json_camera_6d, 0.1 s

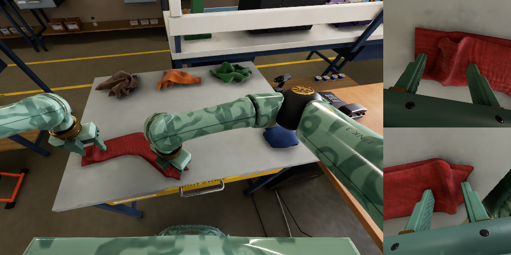R -59 128 490, 0 58 81, 81 47 -34, 40. L -351 80 521, -1 57 82, 96 -22 16, 58. Base. Head 0 54. Camera 1297, 0 -58 -81
{"right": {"position": [-0.059, 0.128, 0.490], "rotation": [0.580, -0.663, 0.474, 0.815, 0.472, -0.337], "gripper": 0.040}, "left": {"position": [-0.351, 0.080, 0.521], "rotation": [-0.275, -0.789, 0.550, 0.961, -0.221, 0.164], "gripper": 0.058}, "base": [0.000, 0.000, 0.000], "head": [0.000, 0.948]}

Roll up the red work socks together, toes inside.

{"right": {"position": [-0.056, 0.121, 0.484], "rotation": [0.573, -0.667, 0.477, 0.820, 0.466, -0.333], "gripper": 0.040}, "left": {"position": [-0.352, 0.081, 0.522], "rotation": [-0.275, -0.788, 0.551, 0.961, -0.221, 0.164], "gripper": 0.058}, "base": [0.000, 0.000, 0.000], "head": [0.000, 0.948]}
